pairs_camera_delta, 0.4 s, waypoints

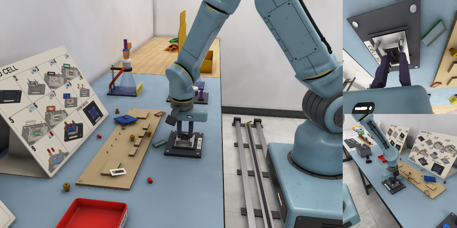R 32 62 910, -1 92 40, -99 -6 13, 22. Base. Camera 459, 1 -92 -40

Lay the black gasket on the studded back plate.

position x=+0 y=+9 z=+4 rotation rx=+0.4 ry=-0.7 rz=-0.3 grip=-6 | base forward=+0 left=+0 turn_left=+0.0
